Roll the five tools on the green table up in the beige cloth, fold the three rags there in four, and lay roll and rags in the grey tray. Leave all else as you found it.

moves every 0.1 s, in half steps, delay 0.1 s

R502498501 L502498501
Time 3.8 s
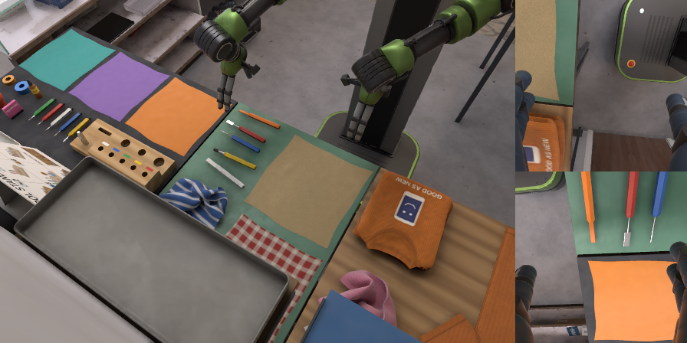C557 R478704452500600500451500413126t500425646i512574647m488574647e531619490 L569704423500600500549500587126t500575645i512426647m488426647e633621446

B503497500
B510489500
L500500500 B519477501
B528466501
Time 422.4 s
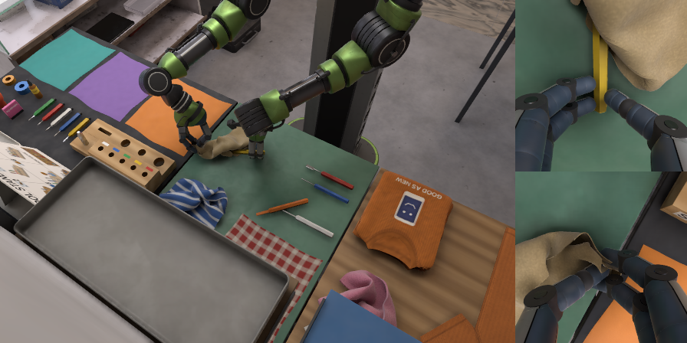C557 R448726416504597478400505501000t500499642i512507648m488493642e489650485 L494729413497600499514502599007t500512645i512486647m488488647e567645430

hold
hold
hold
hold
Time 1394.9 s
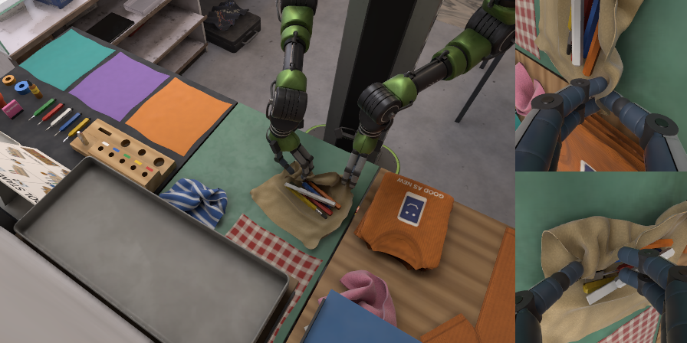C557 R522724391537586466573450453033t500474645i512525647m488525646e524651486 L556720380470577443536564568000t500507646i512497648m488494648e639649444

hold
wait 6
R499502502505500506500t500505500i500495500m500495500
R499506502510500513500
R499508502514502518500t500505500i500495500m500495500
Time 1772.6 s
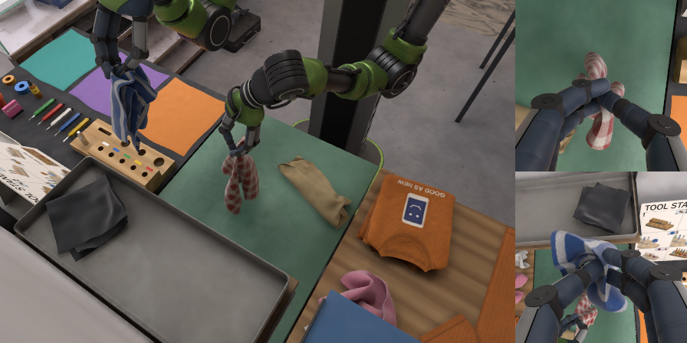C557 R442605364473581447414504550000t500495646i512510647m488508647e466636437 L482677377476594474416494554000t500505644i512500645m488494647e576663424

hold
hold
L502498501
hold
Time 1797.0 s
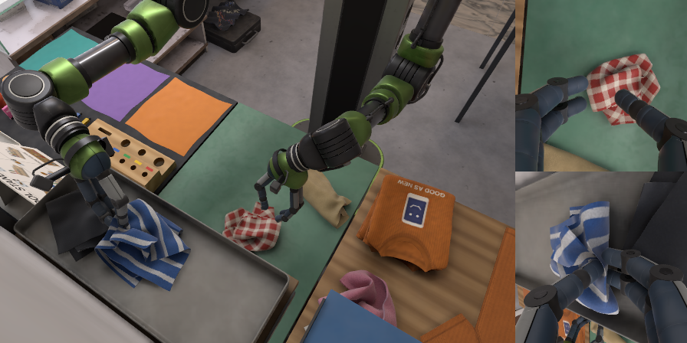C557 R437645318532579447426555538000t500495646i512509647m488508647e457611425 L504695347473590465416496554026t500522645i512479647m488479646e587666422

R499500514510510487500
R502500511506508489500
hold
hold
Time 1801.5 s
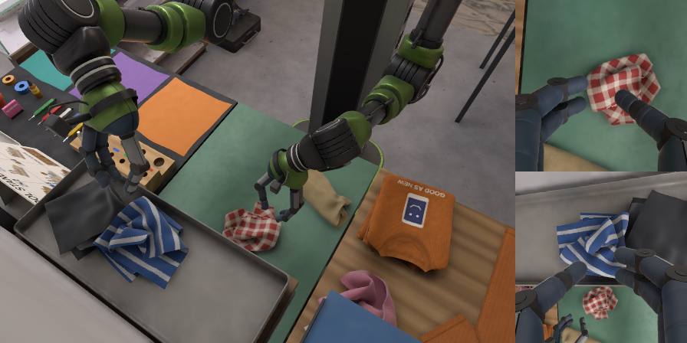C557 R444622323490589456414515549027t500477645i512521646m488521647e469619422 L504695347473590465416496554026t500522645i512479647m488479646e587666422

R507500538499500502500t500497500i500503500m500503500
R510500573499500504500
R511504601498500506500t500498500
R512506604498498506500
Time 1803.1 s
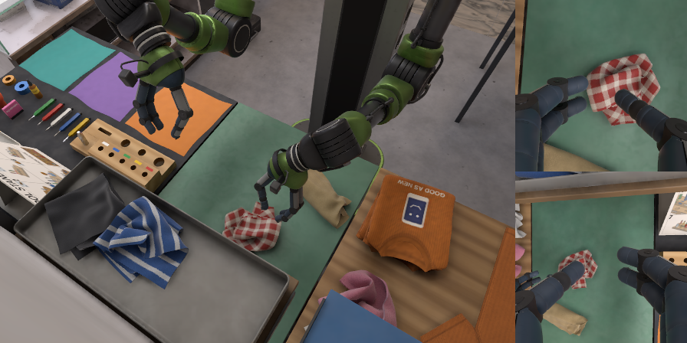C557 R452642364491590457412513545032t500475645i512524647m488524647e476651449 L504695347473590465416496554026t500522645i512479647m488479646e587666422

R513596532505496494500
R513592530505496494500
R515588526503496492500
R517586523500496490500
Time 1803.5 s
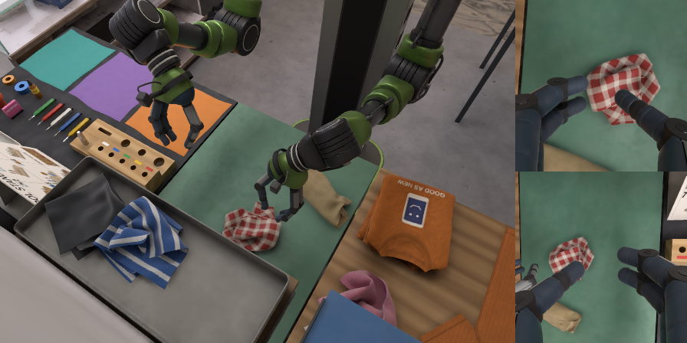C557 R454661370496591459411515543032t500475645i512524647m488524647e483659460 L504695347473590465416496554026t500522645i512479647m488479646e587666422

R520584520497494488500
R522584517495494486500
R525584514494494488500
R529586512496496489500
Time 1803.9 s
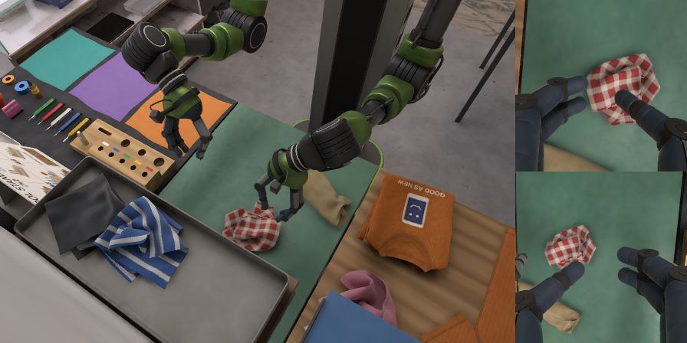C557 R458676373505590457411523539032t500475645i512524647m488524647e487663468 L504695347473590465416496554026t500522645i512479647m488479646e587666422

R531586509496496489500
R532584507497496488500
R533586503495494486500
R532582501495494486500
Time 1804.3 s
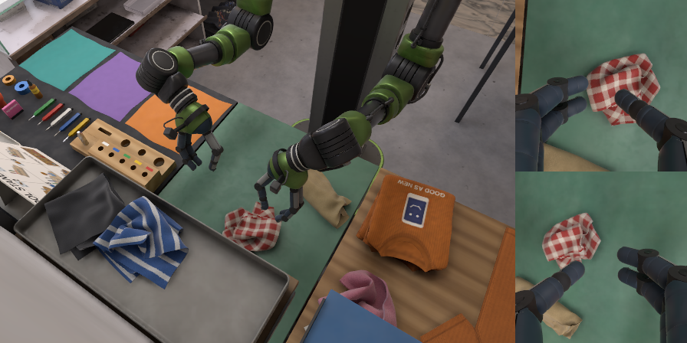C557 R464691374512589456412530536032t500475645i512524647m488524647e491665473 L504695347473590465416496554026t500522645i512479647m488479646e587666422

R523558500
hold
hold
hold
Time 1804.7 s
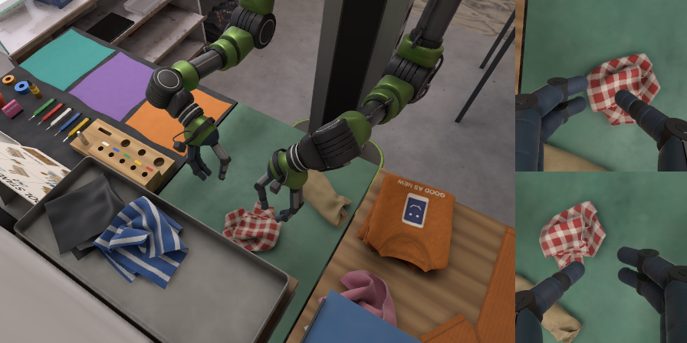C557 R466698374516588455413534534032t500475645i512524647m488524647e492666475 L504695347473590465416496554026t500522645i512479647m488479646e587666422

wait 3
R500498500
hold
R500498500
hold
hold
R522516497509502504500 L527494498501500498500
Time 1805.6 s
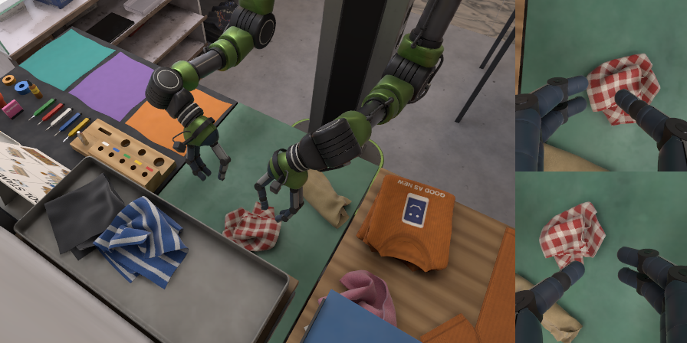C557 R466698373516588455413534534032t500475645i512524647m488524647e492666475 L504695347473590465416496554026t500522645i512479647m488479646e587666422

R545532494518504509500 L550492493502498497500
R560546490524504511500 L568488489502498497500
R562546492527504511500 L574490488502498497500
R557544491527504511500 L571490489502500497500
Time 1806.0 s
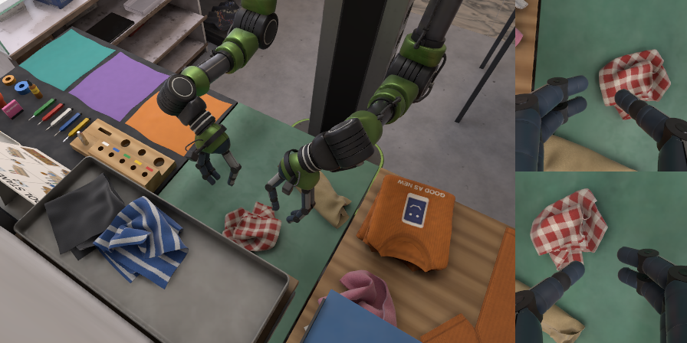C557 R474705372511593466412525540032t500475645i512524647m488524647e495666474 L513693345474590466415496553026t500522645i512479647m488479646e590666423

R553540490527504511500 L570490490501500496500
R548538489524502511500 L566490490501500496500
R546536489521502509500 L563490490502498497500
R544536488521500506500 L562492492502498497500
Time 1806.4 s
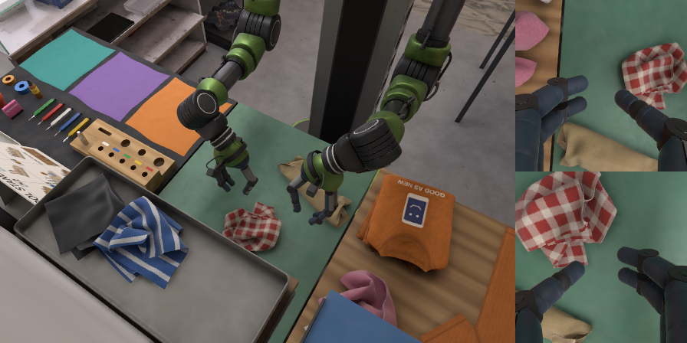C557 R483713370504598480411513544032t500475645i512524647m488524647e497665469 L525692343476591467415497553026t500522645i512479647m488479646e594667424

R543534490519500504500 L560492493502498497500
R540532490519500504500 L559492492502500497500
R536530492518500506500 L559490492502500497500
R529530492518500506500 L560490493502500497500
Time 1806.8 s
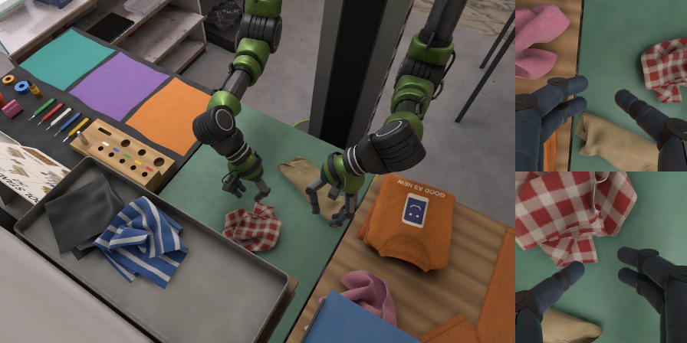C557 R490719369501600492411505546032t500475645i512524647m488524647e498663464 L536691341478592468415498553026t500522645i512479647m488479646e596667425

R522530494518500506500 L563492493
R514528495 L566492492502500497500
R508528499 L570492490504500495500
R503528500 L574492491505500496500
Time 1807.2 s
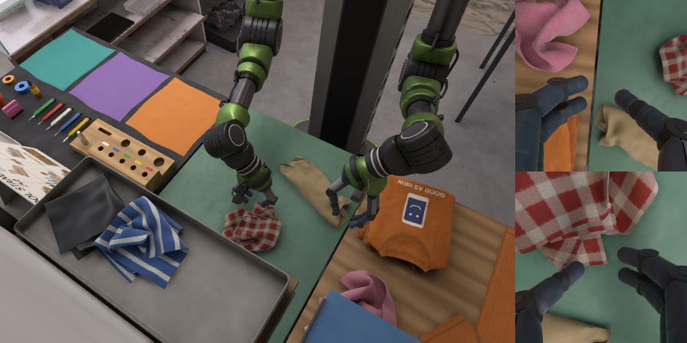C557 R493724367499600500411499546032t500475645i512524647m488524647e498662459 L547689340479593469415498553026t500522645i512479647m488479646e598668425

R502526501500500500500 L573492493505498496500
R500516503 L552494497
hold
L507498500
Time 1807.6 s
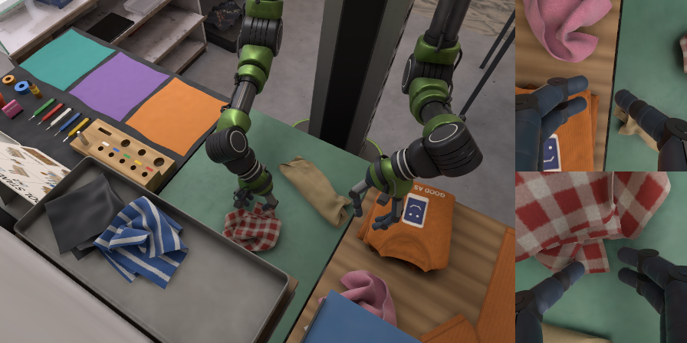C557 R493728368499600501411499546032t500475645i512524647m488524647e498661459 L557689338480594471415498552026t500522645i512479647m488479646e600668424

hold
hold
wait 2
L500496503
hold
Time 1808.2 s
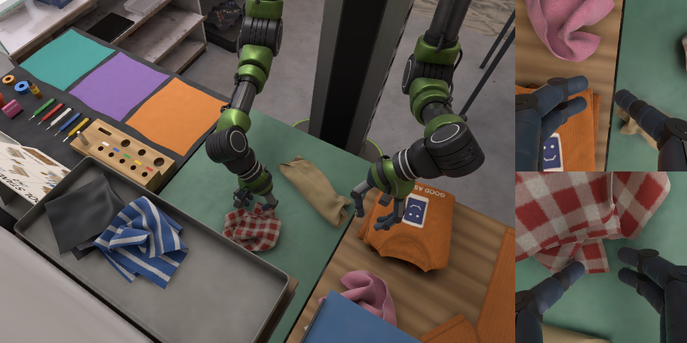C557 R493728368499600501411499546032t500475645i512524647m488524647e498661459 L557689338481594471415498552026t500522645i512479647m488479646e600668424

hold
L499498502
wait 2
R499500502
R496502502
R495506504
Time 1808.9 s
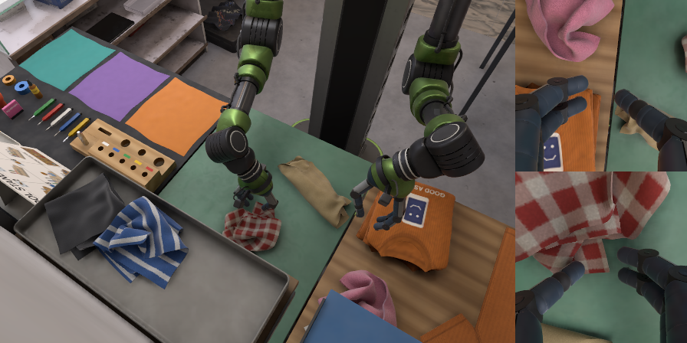C557 R493728368499600501411499546032t500475645i512524647m488524647e498661459 L557688338481594471415498552026t500522645i512479647m488479646e600668424

R496508505
R498510503
R500510503
hold
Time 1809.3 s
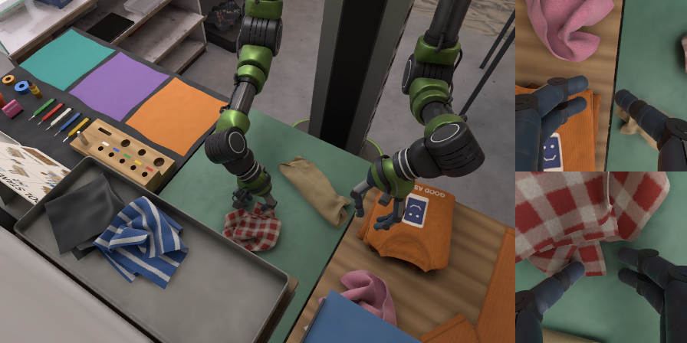C557 R492729368499600501411499546032t500475645i512524647m488524647e498661459 L557688338481594471415498552026t500522645i512479647m488479646e600668424

R500504503
hold
hold
Rt500504500i500495500m500495500
R500504503
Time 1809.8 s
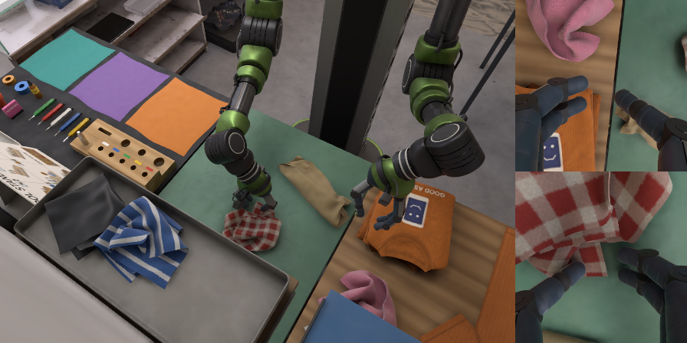C557 R492729368499600500411499546030t500476645i512523647m488523647e498661459 L557688338481594471415498552026t500522645i512479647m488479646e600668424

Ri500495500m500495500
Rt500504501i500495500m500495500
Ri500495500m500495500
Rt500504501i500495500m500495500
